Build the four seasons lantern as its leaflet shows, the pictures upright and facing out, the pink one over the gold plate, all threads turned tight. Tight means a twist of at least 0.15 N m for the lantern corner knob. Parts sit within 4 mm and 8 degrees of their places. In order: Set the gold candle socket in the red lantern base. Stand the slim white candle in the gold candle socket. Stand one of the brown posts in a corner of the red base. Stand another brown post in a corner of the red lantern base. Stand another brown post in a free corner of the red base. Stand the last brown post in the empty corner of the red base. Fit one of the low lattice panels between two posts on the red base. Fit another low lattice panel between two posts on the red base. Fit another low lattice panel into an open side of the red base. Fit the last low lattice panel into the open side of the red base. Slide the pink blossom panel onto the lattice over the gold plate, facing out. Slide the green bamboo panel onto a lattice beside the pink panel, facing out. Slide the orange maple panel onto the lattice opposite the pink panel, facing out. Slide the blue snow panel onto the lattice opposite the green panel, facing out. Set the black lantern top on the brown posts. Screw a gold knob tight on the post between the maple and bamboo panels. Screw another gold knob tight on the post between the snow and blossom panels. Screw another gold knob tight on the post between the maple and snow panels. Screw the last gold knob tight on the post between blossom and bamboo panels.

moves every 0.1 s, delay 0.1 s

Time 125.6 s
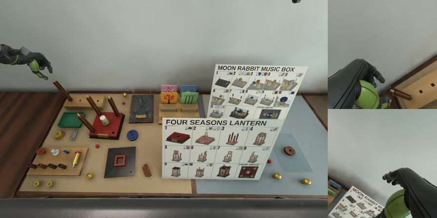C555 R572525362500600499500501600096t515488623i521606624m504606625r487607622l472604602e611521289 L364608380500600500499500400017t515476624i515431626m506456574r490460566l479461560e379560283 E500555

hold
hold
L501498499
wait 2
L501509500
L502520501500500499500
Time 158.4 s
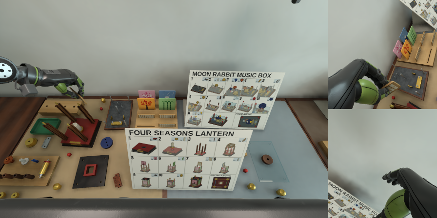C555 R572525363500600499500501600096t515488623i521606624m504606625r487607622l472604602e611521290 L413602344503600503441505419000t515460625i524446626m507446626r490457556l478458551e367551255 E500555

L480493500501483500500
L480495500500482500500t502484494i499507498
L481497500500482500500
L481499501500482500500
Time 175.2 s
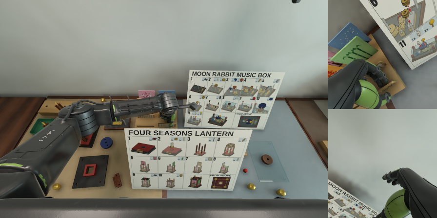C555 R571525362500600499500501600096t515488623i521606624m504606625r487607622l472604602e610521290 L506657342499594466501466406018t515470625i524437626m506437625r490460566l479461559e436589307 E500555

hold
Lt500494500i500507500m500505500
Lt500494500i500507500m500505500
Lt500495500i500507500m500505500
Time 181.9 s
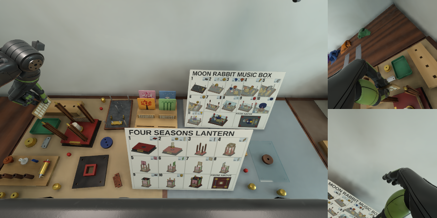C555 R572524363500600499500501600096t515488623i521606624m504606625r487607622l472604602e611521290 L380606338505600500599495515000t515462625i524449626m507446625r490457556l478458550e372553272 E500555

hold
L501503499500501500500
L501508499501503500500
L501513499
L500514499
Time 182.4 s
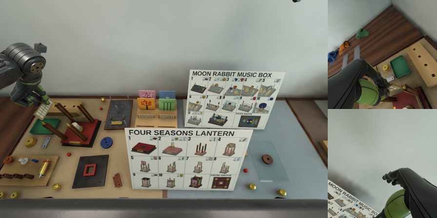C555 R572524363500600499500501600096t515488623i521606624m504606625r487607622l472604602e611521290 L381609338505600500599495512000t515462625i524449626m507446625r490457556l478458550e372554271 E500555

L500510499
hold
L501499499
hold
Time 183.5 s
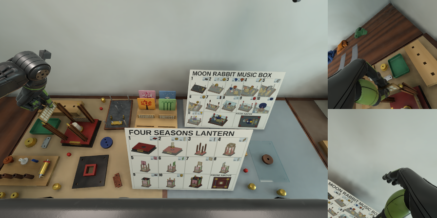C555 R572524363500600499500501600096t515488623i521606624m504606625r487607622l472604602e611521290 L380614338505600500599495512000t515461625i523449626m507446625r490457556l478458550e373556272 E500555

hold
hold
L500493499
L500487499e500493501
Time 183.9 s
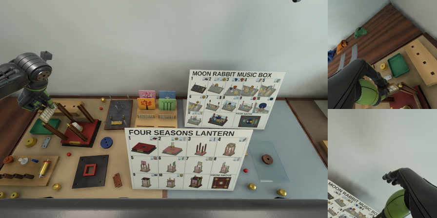C555 R572524363500600499500501600096t515488623i521606624m504606625r487607622l472604602e611521290 L381614338505600500599495512000t515461625i523449626m507446625r490457556l478458550e373556272 E500555

L500484499
L501485499
L501490499
hold
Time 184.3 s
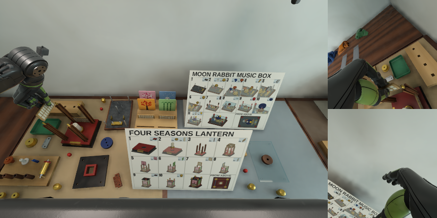C555 R572525363500600499500501600096t515488623i521606624m504606625r487607622l472604602e611521289 L381609338505600500599495512000t515461625i523449626m507446625r490457556l478458550e372554272 E500555

hold
hold
hold
L500503498502502501500
L501506498504503501500
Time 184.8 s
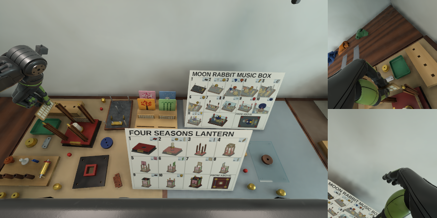C555 R572525363500600499500501600096t515488623i521606624m504606625r487607622l472604602e611521289 L380610338505600501599495511000t515461625i523449626m507446625r490457556l478458550e372554271 E500555

L501507498505503501500
L501506498505503501500
hold
hold
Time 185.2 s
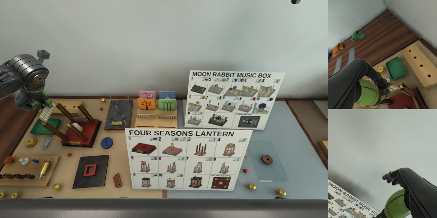C555 R572525363500600499500501600096t515488623i521606624m504606625r487607622l472604602e611521290 L380612338504600507600496507000t515461625i523449626m507446625r490457556l478458550e371555268 E500555

hold
L501499500
L500501499
L500505499
L500508499
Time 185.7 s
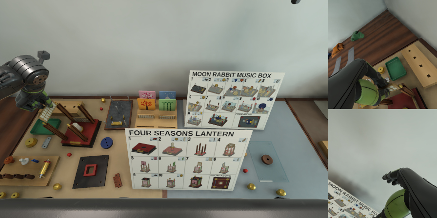C555 R572525363500600499500501600096t515488623i521606624m504606625r487607622l472604602e611521290 L380613338504600507600496507000t515461625i523449626m507446625r490457556l478458550e371555268 E500555

L501506499
hold
hold
Lt503484494i500504498
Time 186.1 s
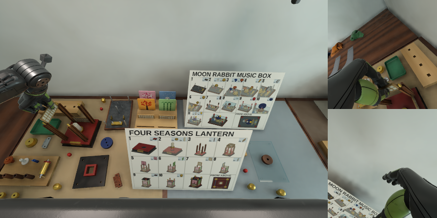C555 R572525363500600499500501600096t515488623i521606624m504606625r487607622l472604602e611521290 L380616338504600507600496507000t515461625i523449626m507446625r490457556l478458550e371555268 E500555

L501500499
L501512499498503502500
L502526499496507503500
L502532500496508503500
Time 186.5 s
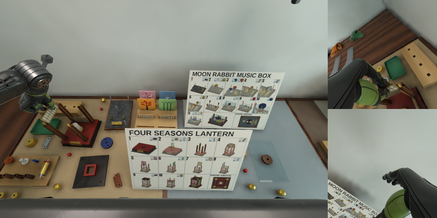C555 R572525363500600499500501600096t515488623i521606624m504606625r487607622l472604602e611521290 L381619338502600505600498504000t515461624i524449626m507446625r490457556l478458550e372557270 E500555

L502533500496508503500
L502534499
L501536499499502501500
L501536499500501500500e506511508
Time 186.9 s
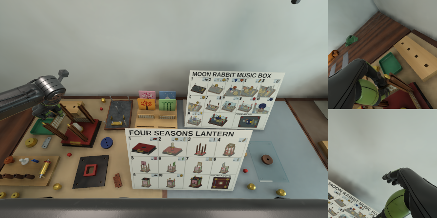C555 R572525363500600499500501600096t515488623i521606624m504606625r487607622l472604602e611521290 L381634338499600500600501495000t516461624i525448626m507446625r490457556l478458550e374563273 E500555

L501536499
L501529500
L501523499
L501512499
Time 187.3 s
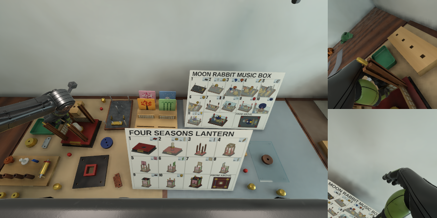C555 R572525363500600499500501600096t515488623i521606624m504606625r487607622l472604602e611521290 L381647338499600500600501495000t516461624i525448626m507446625r490457556l478458550e376566275 E500555

L502504499
hold
hold
L501499499t501488496i498504498m499503499
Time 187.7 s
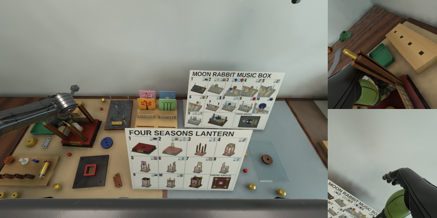C555 R572525363500600499500501600096t515488623i521606624m504606625r487607622l472604602e611521290 L381651338499600500600501495000t516461624i525447626m507446625r490457556l478458550e377568276 E500555

Lt500496499i500501500m500501500
Lt500501500i500499501m500499500
Lt500503500i500496501m500497500
L501499499t500505499i501492501m500495499
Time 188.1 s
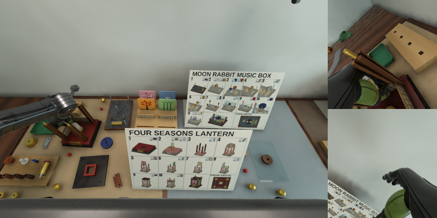C555 R572525363500600499500501600096t515488623i521606624m504606625r487607622l472604602e611521290 L381651338499600500600501495003t516463625i524445627m507444625r490457556l478458550e377568276 E500555

Lt500508500i499492498m500491500r500502504l500502504
Lt499505500i500487498m500495500r500501504l500501503
Li500491499m500498501r500502507l501502505
Li500499499r500501504
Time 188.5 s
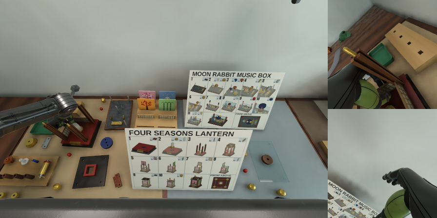C555 R572525363500600499500501600096t515488623i521606624m504606625r487607622l472604602e611521290 L381651338499600500600501494017t515469624i524436626m507438625r490458559l478460554e377568276 E500555

Lr500500503l500500502
Lr500500502l500500502
Li500501500r500500502l501501502
Lr500500502l501501503
Lr500500502
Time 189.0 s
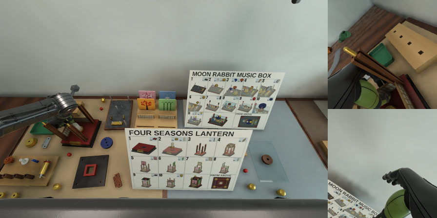C555 R572525362500600499500501600096t515488623i521606624m504606625r487607622l472604602e611521290 L381651338499600500600501494017t515469624i524437625m507438625r490459566l479461559e377568276 E500555

hold
L500496499
L500482499
L501467499
L501459499
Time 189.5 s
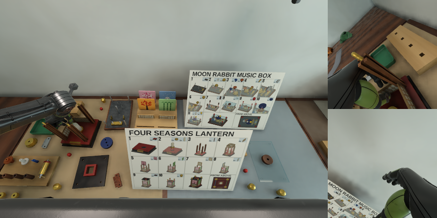C555 R572525362500600499500501600096t515488623i521606624m504606625r487607622l472604602e611521289 L381644338499600500600501494017t515469624i524437625m507438625r490459566l479461560e375565274 E500555

L500458499
L500458499
L501458499e496485497
L501459500e496484497
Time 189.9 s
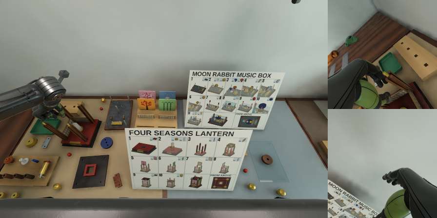C555 R572525363500600499500501600096t515488623i521606624m504606625r487607622l472604602e611521290 L381626338499600500600501495017t515469624i524437625m507438625r490459566l479461560e373559271 E500555

L502461500500501500500t500501500i500499500m500499500
L508464500500506499500
L518470502500511499500
L530479504499514498500
